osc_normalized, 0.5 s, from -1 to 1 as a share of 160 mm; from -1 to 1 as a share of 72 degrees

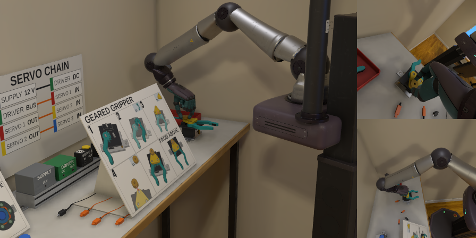R 586 34 83, -1 -1 -100, -81 -59 1, 9, tips 12 30 124, 16 63 125, 7 45 63, -10 43 56, -22 41 51. Base. Camera -795 1275 650, 72 -63 -30, -66 -75 -1

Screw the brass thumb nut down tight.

[-0.001, 0.000, 0.001, -0.001, 0.003, 0.033, 0.74, -0.057, -0.128, 0.036, -0.011, 0.108, 0.028, 0.000, 0.000, 0.000, 0.000, 0.000, 0.000, 0.000, 0.000, 0.000, 0.000, 0.000, 0.000]
